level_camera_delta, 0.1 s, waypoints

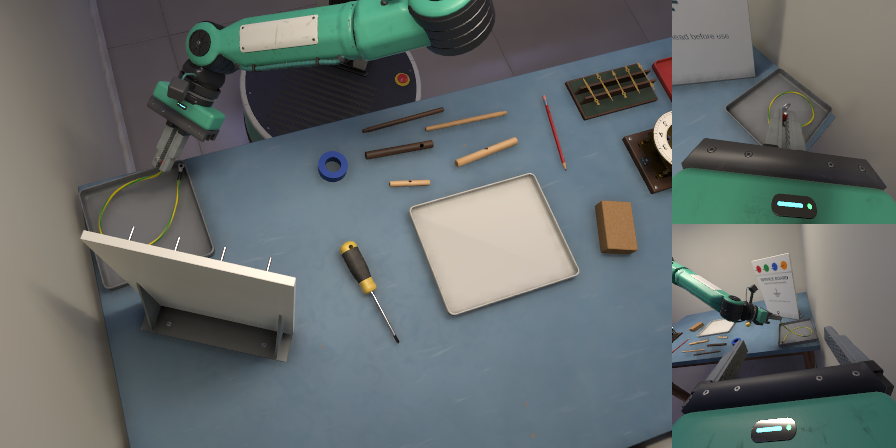R -416 734 751, 39 18 -90, -92 4 -39, 110. L -223 896 426, -45 59 -67, -84 0 55, 6. Camera 1039, 7 94 34, 100 -7 0

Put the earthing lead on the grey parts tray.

R500500500500500500500 L490552454501505500494
